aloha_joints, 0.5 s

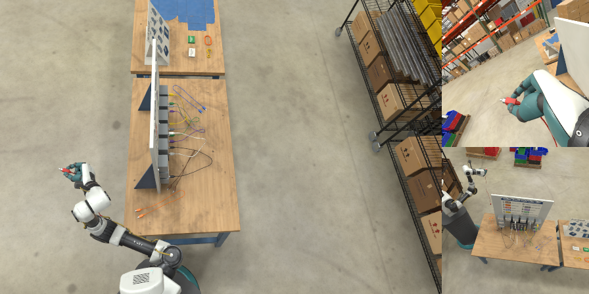R joints 89 -13 96 -33 -110 73, 549 -201 723, 86 32 -39, 35 -94 0, 3, tips 15 33 124, 16 57 125, 6 45 63, -10 43 56, -22 42 51. Torso joints 359. Base. Camera -118 -41 1968, 15 -44 -88, -84 -53 12
[1.551, -0.227, 1.670, -0.568, -1.920, 1.280, 0.03, 0.015, 0.033, 0.124, 0.016, 0.057, 0.125, 0.006, 0.045, 0.063, -0.010, 0.043, 0.056, -0.022, 0.042, 0.051, 0.359, 0.000, 0.000, 0.000]

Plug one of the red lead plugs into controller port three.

[1.551, -0.228, 1.668, -0.569, -1.918, 1.281, 0.00, 0.017, 0.056, 0.115, 0.021, 0.032, 0.114, 0.006, 0.045, 0.063, -0.010, 0.044, 0.055, -0.021, 0.041, 0.051, 0.359, -0.097, -0.072, -0.011]
